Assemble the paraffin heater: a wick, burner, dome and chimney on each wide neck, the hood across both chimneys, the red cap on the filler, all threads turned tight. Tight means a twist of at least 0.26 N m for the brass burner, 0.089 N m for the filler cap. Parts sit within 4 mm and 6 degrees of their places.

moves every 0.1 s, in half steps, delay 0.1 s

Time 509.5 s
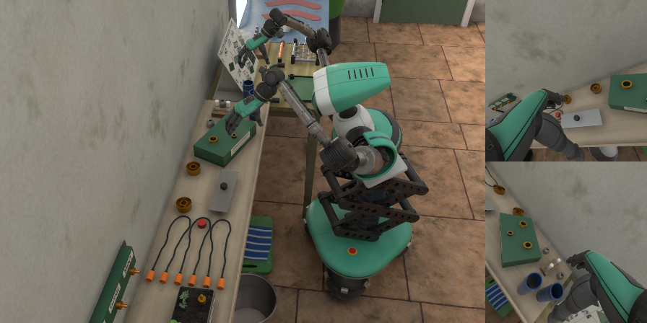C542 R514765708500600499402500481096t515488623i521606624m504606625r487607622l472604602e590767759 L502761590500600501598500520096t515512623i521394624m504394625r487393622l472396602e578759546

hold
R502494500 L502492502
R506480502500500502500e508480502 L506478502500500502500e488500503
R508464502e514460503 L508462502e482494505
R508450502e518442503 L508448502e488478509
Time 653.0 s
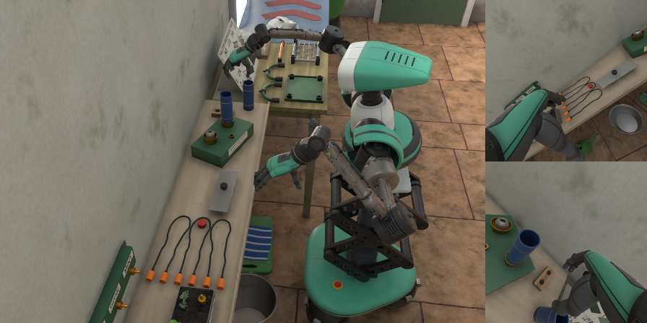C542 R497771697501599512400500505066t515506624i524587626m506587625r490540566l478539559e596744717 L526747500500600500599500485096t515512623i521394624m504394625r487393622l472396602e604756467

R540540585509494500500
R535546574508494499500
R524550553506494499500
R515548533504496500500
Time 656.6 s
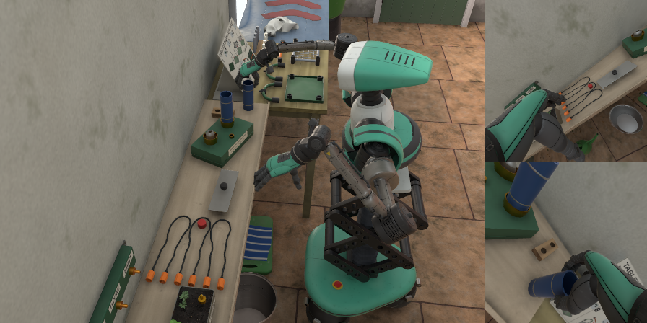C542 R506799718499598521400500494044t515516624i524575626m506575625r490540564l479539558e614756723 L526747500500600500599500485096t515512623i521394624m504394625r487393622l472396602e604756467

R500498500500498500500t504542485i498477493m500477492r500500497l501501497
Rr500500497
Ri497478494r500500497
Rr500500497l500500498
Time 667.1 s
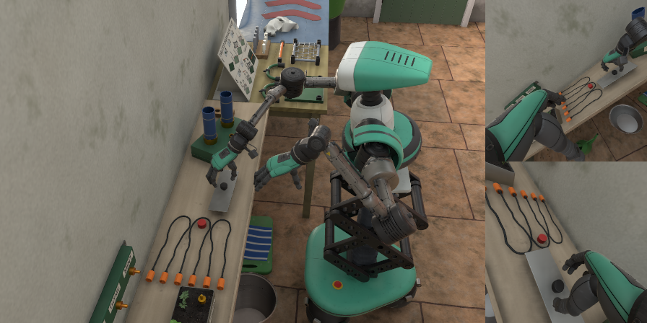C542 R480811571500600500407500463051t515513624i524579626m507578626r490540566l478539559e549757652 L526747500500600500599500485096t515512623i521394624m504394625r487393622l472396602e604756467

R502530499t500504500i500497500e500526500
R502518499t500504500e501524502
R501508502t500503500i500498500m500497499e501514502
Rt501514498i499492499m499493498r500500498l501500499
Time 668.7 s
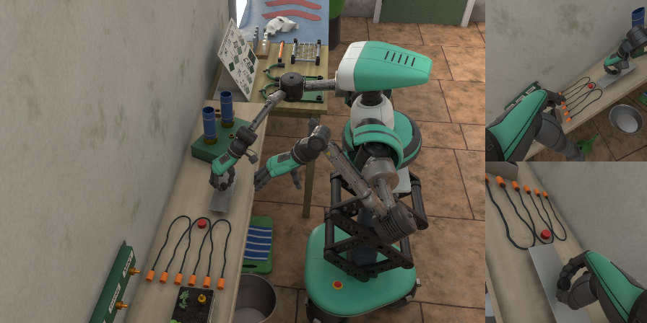C542 R480816571500600500408500461022t515526625i524562626m506565626r490540566l478539560e549761652 L526747500500600500599500485096t515512623i521394624m504394625r487393622l472396602e604756467

R500500500t501513497i499495498m500493498r500500497l501500497
Rt501512497i499497498m500495498
Rt501512497i499496498m500495498r500500497
R500492500t501512497i499495498r500500497l501500498
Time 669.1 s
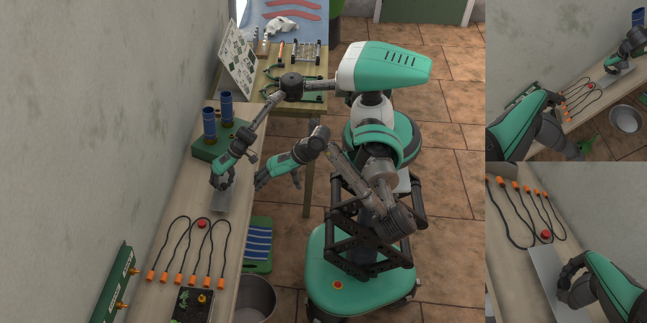C542 R480816571500600500408501462020t515528624i524562625m507564625r490540564l479539557e549761652 L526747500500600500599500485096t515512623i521394624m504394625r487393622l472396602e604756467

R500482500m499494498r500500497l501500498
R499458503501502502500t501513496i499494498r500500497l500500498
R500432509501506502500t501514496i499493498m499493497r500500497l500500498
R499410518500508500500t501516496i499492498m500492497l500500498
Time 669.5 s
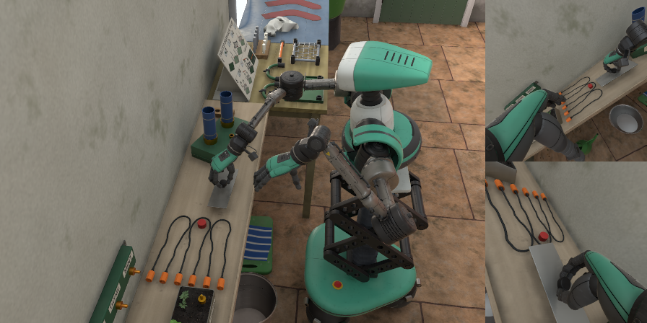C542 R480808572500600501407500463020t515528624i524562625m506564625r490540560l479540554e549758653 L526747500500600500599500485096t515512623i521394624m504394625r487393622l472396602e604756467

R499402531500510500500r500501497l500501498e505450520
R497400543500510500500l500501498e506450528
R496404554500510500500t501516495e509456535
R494414564500508500500e513462543
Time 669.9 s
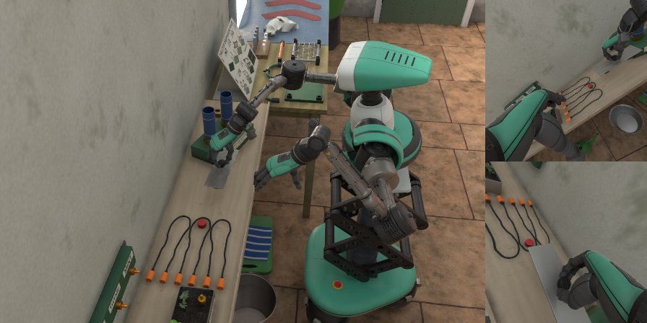C542 R479790579500600500405500469019t515528624i524562625m506564625r490541557l479540552e550750656 L526747500500600500599500485096t515512623i521394624m504394625r487393622l472396602e604756467

R493416571500508500500r499501499l500501499
R494426579500510500500
R496432583500510500500
R494440588499510498500i498492497r500502499
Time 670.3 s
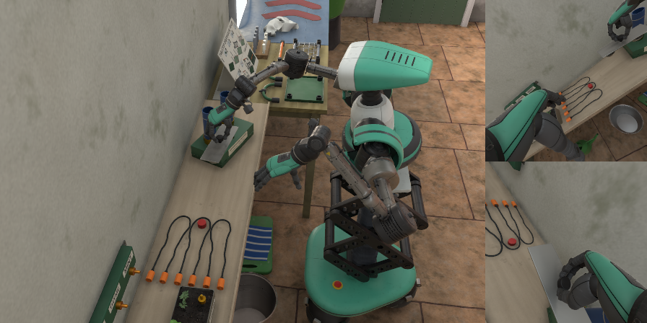C542 R478773595499600500403499476019t515529624i524562625m506564625r490541556l478541551e552743666 L526747500500600500599500485096t515512623i521394624m504394625r487393622l472396602e605756467

R493444593501510497500
R492450595502510499500e523480547
R493456597500510500500e527482549
R492460600500510500500
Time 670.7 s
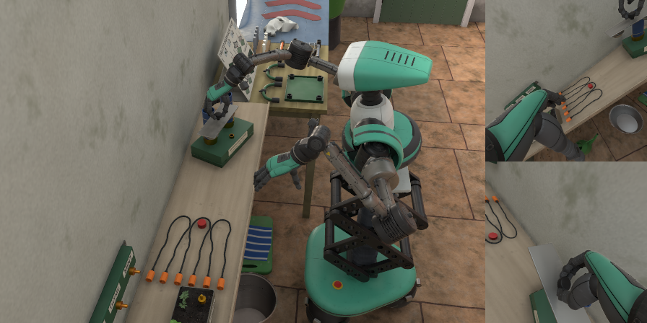C542 R476762615500600500401500483019t515528624i524562625m506564625r490543556l478542551e557739677 L526747500500600500599500485096t515512623i521394624m504394625r487393622l472396602e604756467

R491466603500510500500
R491476603502510499500
R492482600500508500500
R494494590500508500500e523502538
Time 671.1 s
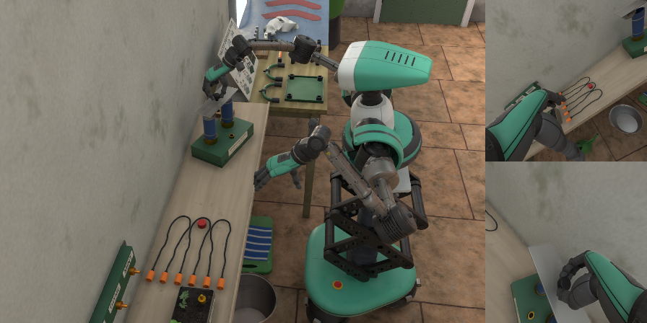C542 R475756640500600500400500491019t515528624i524562625m506564625r490543556l478542551e563739688 L526747500500600500599500485096t515512623i521394624m504394625r487393622l472396602e604756467

R496506574501508502500
R497512547
R499514522502502499500
R501512506
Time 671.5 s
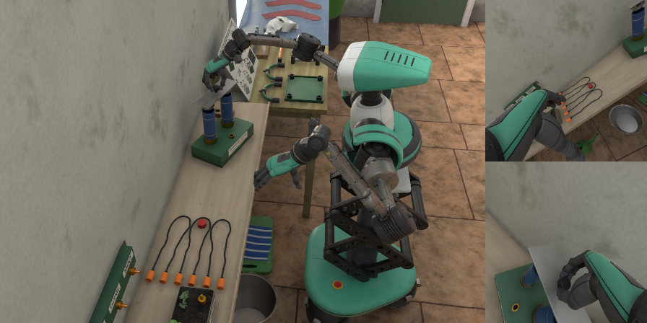C542 R474758651500600500400500495019t515528624i524562625m506564625r490543556l478542551e566740694 L526747500500600500599500485096t515512623i521394624m504394625r487393622l472396602e604756467

hold
hold
hold
hold
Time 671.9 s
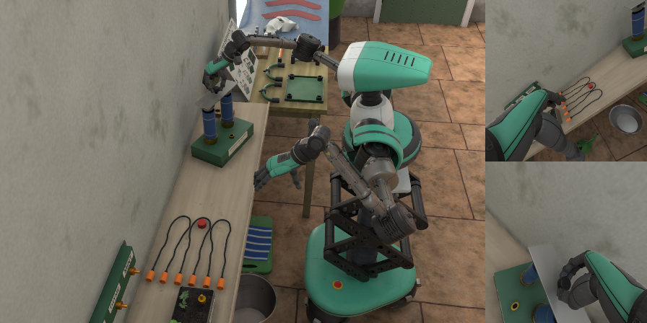C542 R474759651500600500400500495019t515528624i524562625m506564625r490543556l478542551e566741694 L526747500500600500599500485096t515512623i521394624m504394625r487393622l472396602e604756467

hold
R502498499501502502500
R504502498503504501500
R504504498503504501500
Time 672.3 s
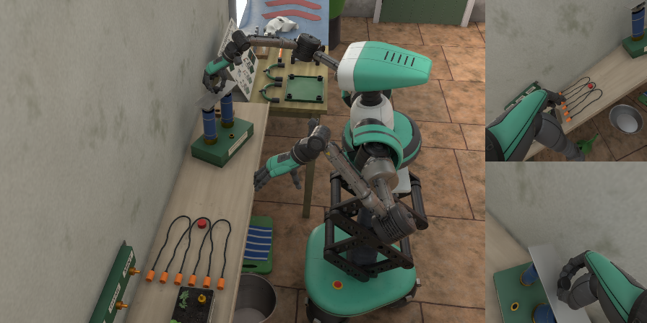C542 R474759651499600501400499496019t515528624i524562625m506564625r490543556l478542551e566741694 L526747500500600500599500485096t515512623i521394624m504394625r487393622l472396602e604756467

R502508499
R502510499
R502510499
R501508502
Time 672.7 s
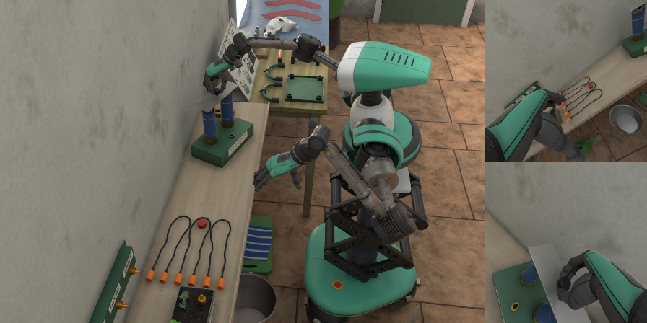C542 R474762651499600502400499497019t515528624i524562625m506564625r490543556l478542551e567741694 L526747500500600500599500485096t515512623i521394624m504394625r487393622l472396602e604756467

R501508502
R500508500
R502508499
R502508499
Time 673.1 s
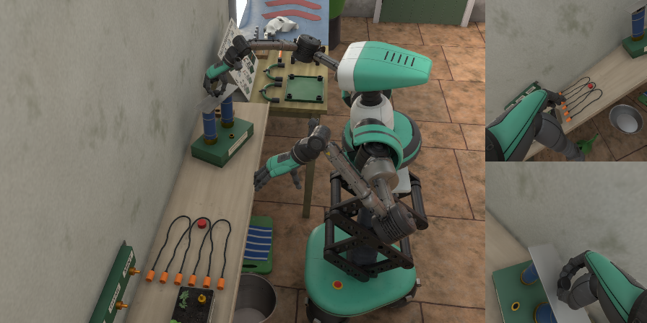C542 R474764651499600502400499497019t515528624i524562625m506564625r490543556l478542551e567742695 L526747500500600500599500485096t515512623i521394624m504394625r487393622l472396602e604756467

R502512499
R500512500
R498498501
hold
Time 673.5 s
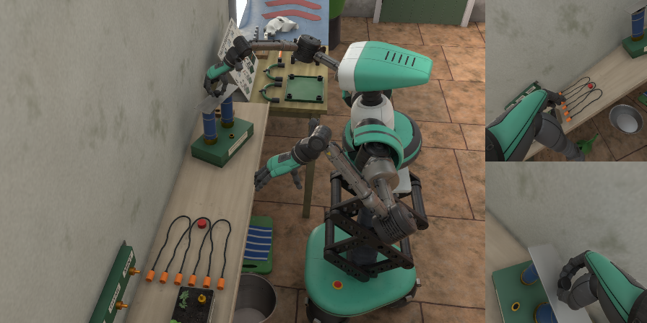C542 R474764651498600502400499497019t515528624i524562625m506564625r490543556l478542551e567743695 L526747500500600500599500485096t515512623i521394624m504394625r487393622l472396602e604756467

hold
hold
Rt502516496m500491497
hold
